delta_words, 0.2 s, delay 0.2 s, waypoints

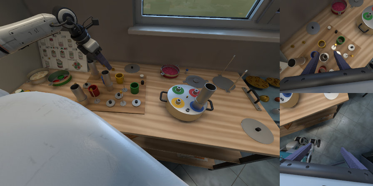R 400 253 -123, 0 100 0, 81 0 -59, 128. L -194 340 512, 27 93 26, 70 -1 -71, 64. Base. Head 36 49. Camera 558, 0 75 66, 100 0 0

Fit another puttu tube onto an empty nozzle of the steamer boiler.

R away 1 L left 18 down 28 away 8 tipaway 0 B500500499 E496500
